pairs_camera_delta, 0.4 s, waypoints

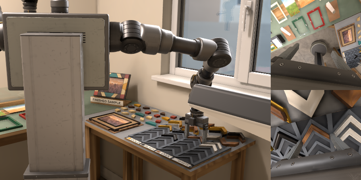R 300 241 1578, -2 97 23, 66 18 -72, 95. L -551 -288 1676, -1 97 23, 100 0 8, 110. Base. Camera 619, 2 -97 -23

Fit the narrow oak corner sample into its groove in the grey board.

R: position x=+0 y=-32 z=+6 rotation rx=+0.0 ry=+0.7 rz=+0.1 | L: position x=+0 y=+0 z=+0 | base forward=+0 left=+0 turn_left=+0.0
